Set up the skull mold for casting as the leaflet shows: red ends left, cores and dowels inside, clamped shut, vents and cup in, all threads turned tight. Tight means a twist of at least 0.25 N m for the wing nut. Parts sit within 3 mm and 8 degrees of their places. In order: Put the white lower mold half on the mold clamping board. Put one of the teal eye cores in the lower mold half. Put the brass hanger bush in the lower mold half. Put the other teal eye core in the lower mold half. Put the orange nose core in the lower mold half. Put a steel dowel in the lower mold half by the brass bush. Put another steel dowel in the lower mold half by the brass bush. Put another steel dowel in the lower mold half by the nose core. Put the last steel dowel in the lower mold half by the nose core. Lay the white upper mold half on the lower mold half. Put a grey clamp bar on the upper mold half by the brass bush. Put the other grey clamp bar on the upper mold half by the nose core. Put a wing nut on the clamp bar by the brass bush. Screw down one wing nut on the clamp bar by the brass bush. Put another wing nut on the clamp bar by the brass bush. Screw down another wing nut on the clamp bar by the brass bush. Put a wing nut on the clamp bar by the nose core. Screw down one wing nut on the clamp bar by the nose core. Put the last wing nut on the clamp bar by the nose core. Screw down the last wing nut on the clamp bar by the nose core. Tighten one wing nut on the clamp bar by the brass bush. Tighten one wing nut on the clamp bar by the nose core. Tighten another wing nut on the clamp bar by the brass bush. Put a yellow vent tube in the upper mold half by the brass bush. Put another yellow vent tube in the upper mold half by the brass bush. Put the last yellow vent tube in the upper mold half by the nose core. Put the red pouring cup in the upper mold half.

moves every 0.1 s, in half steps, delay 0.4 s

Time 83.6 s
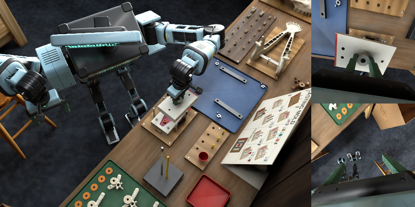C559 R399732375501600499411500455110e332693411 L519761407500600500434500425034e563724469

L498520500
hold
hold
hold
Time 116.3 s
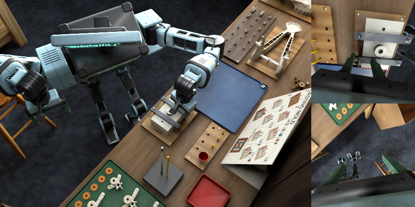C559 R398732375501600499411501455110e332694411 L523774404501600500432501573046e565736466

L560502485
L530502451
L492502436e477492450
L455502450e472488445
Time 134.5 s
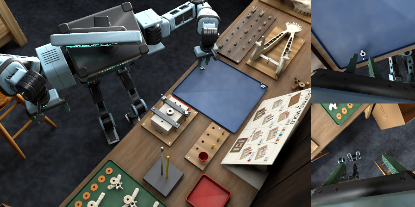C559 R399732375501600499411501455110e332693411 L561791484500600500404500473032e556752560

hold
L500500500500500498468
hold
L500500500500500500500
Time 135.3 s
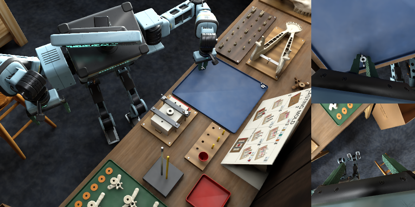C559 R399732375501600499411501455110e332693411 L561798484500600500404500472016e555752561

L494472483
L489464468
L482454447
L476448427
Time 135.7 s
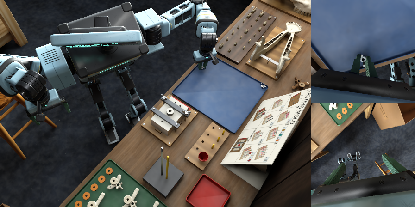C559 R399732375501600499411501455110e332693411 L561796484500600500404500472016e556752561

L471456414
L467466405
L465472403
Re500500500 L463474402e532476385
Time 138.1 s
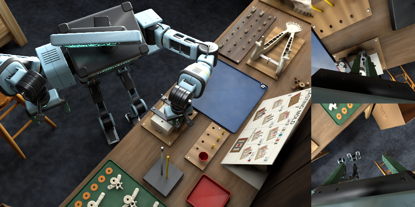C559 R399732375501600499411500455110e332693411 L521772387500600500404500473016e556735454

L500508502
L500512502
L500512500
L500510500
L500510500e500498502
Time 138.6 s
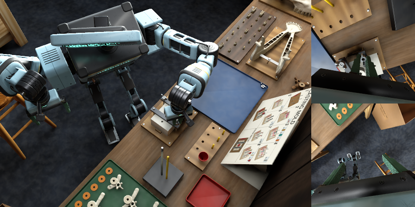C559 R399732375501600499411501455110e332693411 L521773388500600500404500473016e556735454

L500510500
L500512500502508500500
L500512500502548500500
L500500500500496500500
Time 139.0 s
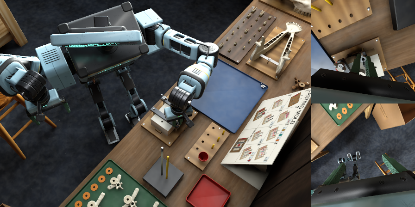C559 R399732375501600499411501455110e332693411 L520775387500600500404500473016e557736454

hold
hold
hold
hold
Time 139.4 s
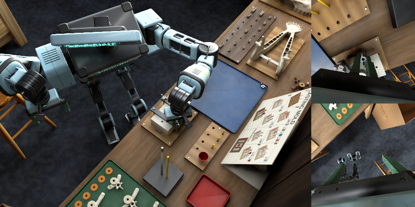C559 R399732375501600499411501455110e332693411 L520775387500600500401500489016e556736454

hold
L500500500500546500500e500498502
L500500500500594500500
L500500500500612502500
L500500500500604502500e499508496
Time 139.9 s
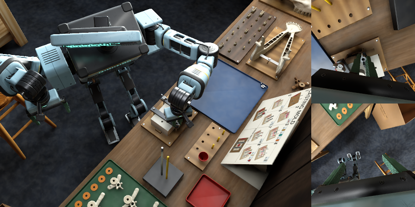C559 R399732375501600499411501455110e332693412 L520775387500600500404500473016e557736454

L500500500500566500500
L500500500500524500500
hold
hold
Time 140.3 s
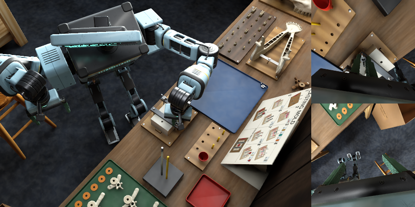C559 R399732375501600499411501455110e332693411 L520775387500600500407500536016e556738454

L500500500500500500530
hold
hold
hold
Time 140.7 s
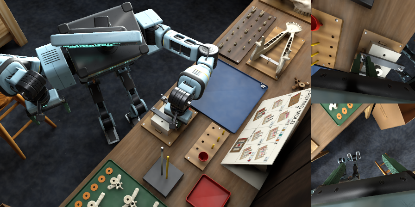C559 R399732375501600499411501455110e332694412 L520775387500600500416500554016e556738454

hold
hold
L490496494
L474488483
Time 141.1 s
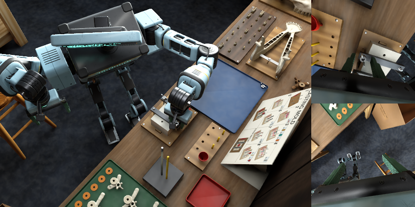C559 R399732375501600499411501455110e332694412 L520775387500600500416500554046e556738454

L456486485
L441492502
L453498530e501492504
L480500560e527498531
L516500564e541504548
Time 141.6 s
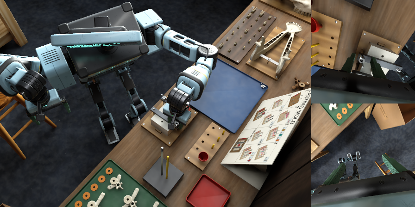C559 R399732375501600499411500455110e332693412 L517773385500600500416500554046e553737450

L551502546e542506552
L561500509
L548502467
L516502441
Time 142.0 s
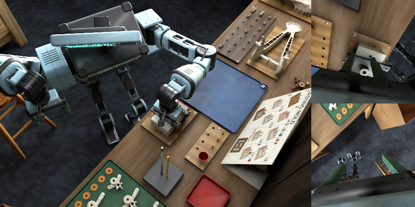C559 R398732375501600499411501455110e332693411 L510773393500600500416500554046e557736454

L477502433500500500500
L448502458
L438502499
L457500538
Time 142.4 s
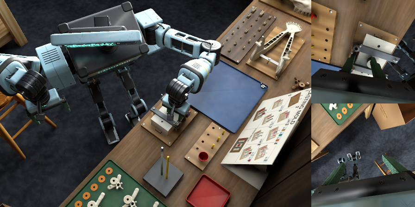C559 R399732375501600499411501455110e332693412 L520773392499600500416499554045e558737455

L492500565e535498538
L530500561e542498552
L559500536
L558500496
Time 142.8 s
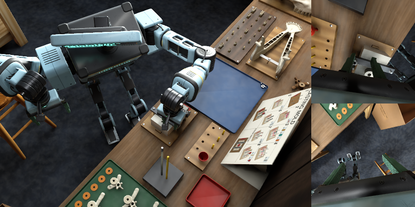C559 R399732375501600499411500455110e332693411 L510773387500600500416499554046e553737450

L537502453
L502502434
L463502441
L443500471
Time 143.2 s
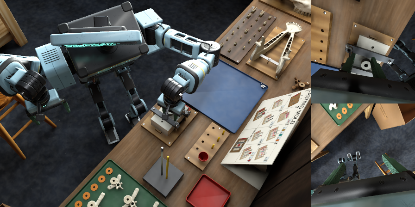C559 R399732375501600499411501455110e332693411 L518773396499600500416499554045e560737459

L442500517e492492490
L468500552
L506500568
L540500555
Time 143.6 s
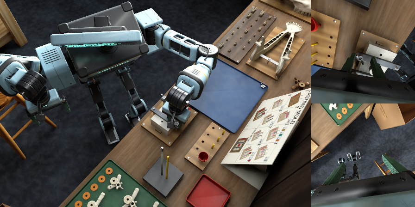C559 R399732375501600499411500455110e332693411 L515774385499600501416499554046e553737449

L561502520
L553502478
L527502443
L488502435e464490455
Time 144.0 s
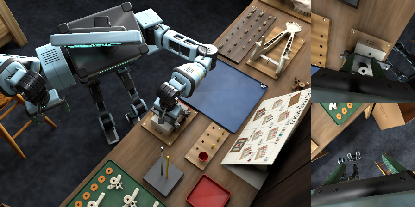C559 R398732375501600499411501455110e332693411 L512774396500600500416500554046e559738457

L453500451
L438500487
L449498529
L482500559
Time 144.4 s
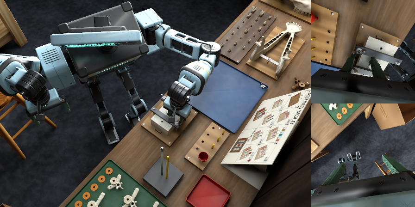C559 R399732375501600499411500455110e332693411 L519774388499600500416499554046e556738453

L523500567
L550500544
L562500505
L550494483e506488509
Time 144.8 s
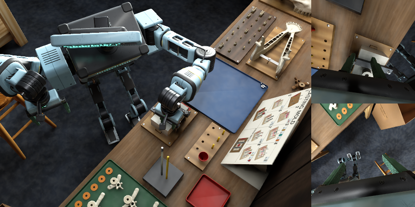C559 R399732375501600499411501455110e332694411 L509774392500600500416500554046e555737452

L528480486e497466507
L507474496e495462505
L500484500
hold
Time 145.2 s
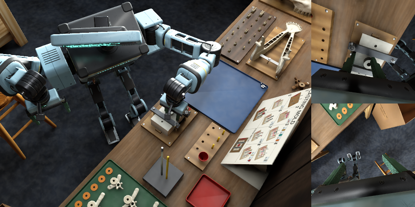C559 R399732375501600499411501455110e332693412 L519774396499600500416499554045e560738459

hold
hold
L514496507500498500500
L530492516500494500506
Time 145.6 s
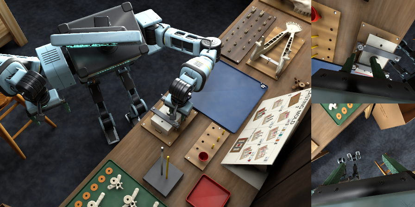C559 R399732375501600499411501455110e332694412 L521770395499600500416499554046e560733459

L555490529500482500500
L576492539500468500500
L590496546500454500500
L594500549500444500500e534504572
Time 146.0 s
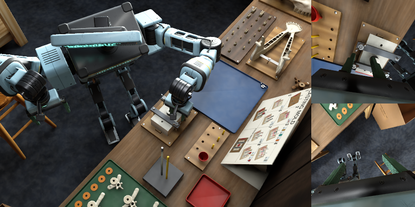C559 R399732375501600499411501455110e332694412 L524769396499600500415499552047e561733462

L596502549500436500500e527500570
L596504549500428498500
L594506549502422500500
L594504547502420500500
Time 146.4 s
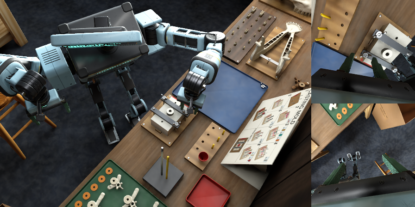C559 R399732375501600499411501455110e332693411 L539768404499600500404499529052e569734475

L594510549502416500500
L594512549500414498500e510504557
L596514549500412498500
L594514547500412500500
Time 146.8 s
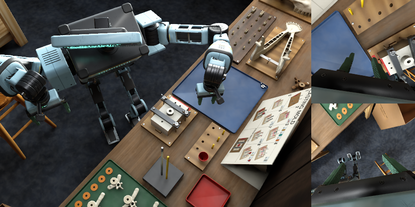C559 R399732375501600499411501455110e332694412 L563769415499600500406499467052e573736489

L594518547502414500500
L594516547502416500500
L594518549500418498500
L592520548500422498500
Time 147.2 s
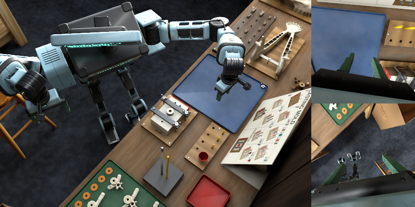C559 R399732375501600499411501455110e332693411 L583772426500600499445499416052e575738500

L592522548500426498500e501500512
L592524548502432498500
L592524548500438500500
L590528546500446500500
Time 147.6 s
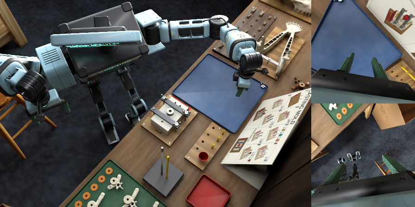C559 R399732375501600499411501455110e332693411 L601775435500600500497500400052e576741505

L587530545500460498500
L580530538502474498500
L561526528502486498500
L538520516
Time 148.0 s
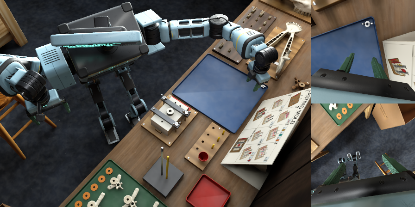C559 R399732375501600499411501455110e332694412 L624781446499600500549500413052e576742504

L518510508
hold
hold
hold
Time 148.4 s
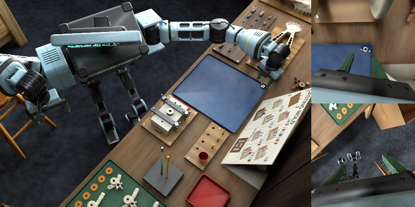C559 R399732375501600499411501455110e332694412 L637787453500600500560500420052e575743498

L502516498
L501532496
L500538498
L500530500
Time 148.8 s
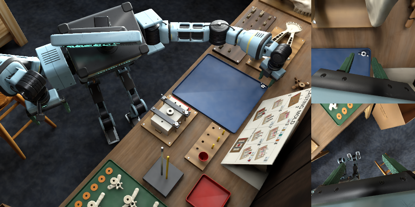C559 R399732375501600499411501455110e332694412 L638787453500600500560500420052e575743497

L500518500
hold
hold
L500500500498500500460
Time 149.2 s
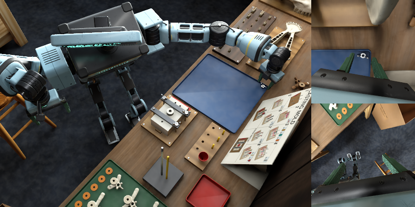C559 R399732375501600499411501455110e332694411 L638794453500600501560500420052e576746498

L500500500498500500460
L500500500500500500460
L500500500500500500461
L500498500
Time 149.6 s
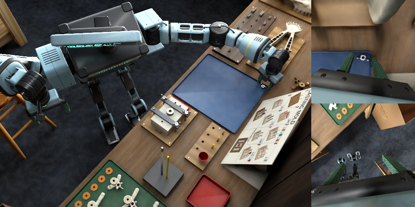C559 R399732375501600499411501455110e332693412 L638795452500600500560500420052e576747498

L500490500
L496480499
Re498500500 L482470494e499482515
L465462489502502500500
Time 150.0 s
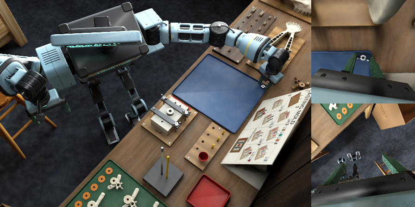C559 R399732375501600499411501455110e332694411 L638795452500600500560500420038e576747498

L441454482500506500500
L423452476500510502500
L410462470500514502500
L399474467500518502500
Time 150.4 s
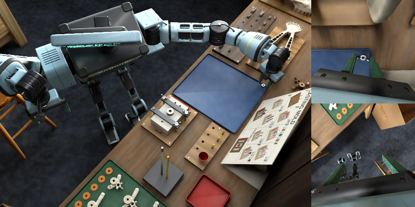C559 R399732375501600499411501455110e332693411 L634789451501600500559500419038e576744501

L395482467500520502500
L392484466500522502500e497494515
L392484466500526502500e499490504
L392484464498528502500e499490496
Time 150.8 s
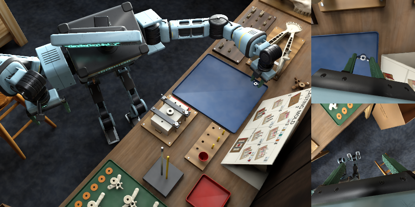C559 R399732375501600499411501455110e332693411 L615781445501600500551500414038e576743510

L392484464498528502500
L394482463500528502500
L392484466500530502500
L392484464500532502500
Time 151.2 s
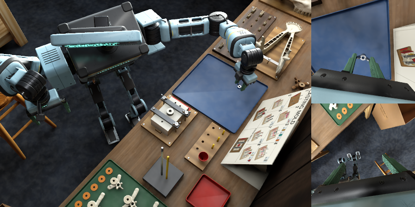C559 R399732375501600499411500455110e332693411 L592777438501600500534500406038e575742512

L394484463500532502500
L394484465500530502500e495480448
L392484466500530502500e493476446
L392482466500528500500e489474439
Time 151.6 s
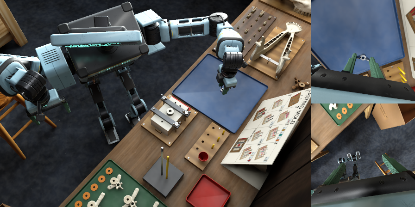C559 R399732375501600499411500455110e332693411 L569774431501600500513500401038e575740506

L394484463500528500500e485478430
L394484465498526502500e481478430
L394484465498524502500e476478427
L394482465500524500500e469474421
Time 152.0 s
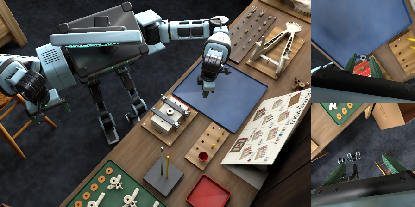C559 R399732375501600499411500455110e332693411 L546770424500600500491500400038e574735494

L394486465500522500500e462474418
L394492465500520500500e456476419
L397504467500514502500e455482426
L405516469500510502500
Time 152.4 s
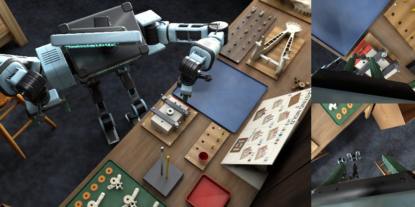C559 R399732375501600499411500455110e332693411 L523767417500600500472500404038e568730477

L429518476
L454516485498502500500
L478508492
hold
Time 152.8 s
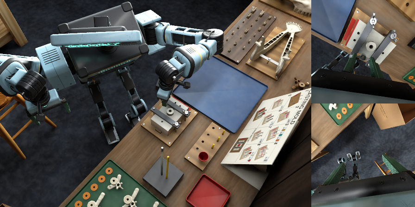C559 R399732375501600499411500455110e332693411 L501767410500600501462501408038e558726461

hold
hold
L500502502
L498506502
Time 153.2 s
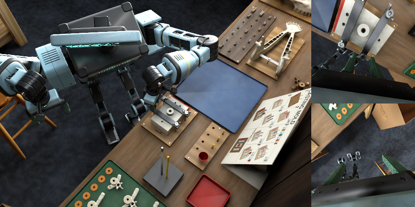C559 R399732375501600499411500455110e332693411 L495769408500600500461500408038e555726456

L498510500
L500512500
L500512500
L500510500
L500510500
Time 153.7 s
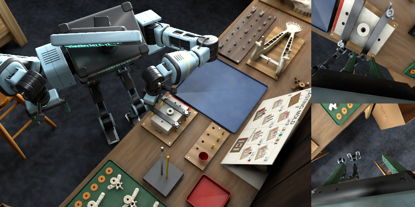C559 R399732375501600499411501455110e332693411 L495771408500600500461500408038e555727456

L502510500
L502512500500526500500
L500500500500500500500
hold
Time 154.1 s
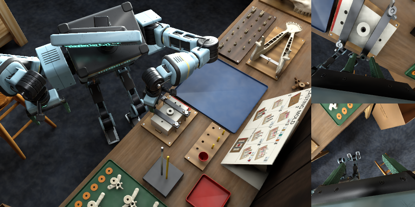C559 R399732375501600499411501455110e332693411 L495772408500600500461500408038e555728456

hold
hold
hold
hold
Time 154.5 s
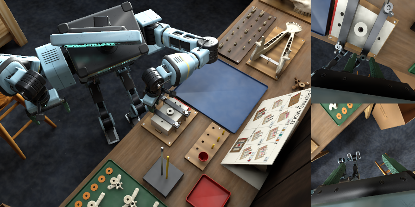C559 R399732375501600499411501455110e332693411 L495772408500600500460500408038e555728456

L500500500500546500500
L500500500500594500500e501514496
L500500500500612500500
L500500500500604502500
L500500500500566502500
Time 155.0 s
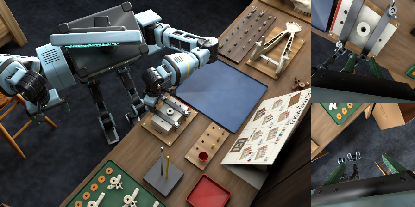C559 R399732375501600499411501455110e332693411 L495772408500600500450500414038e555729455

L500500500500526500500
hold
hold
L500500500500500500510
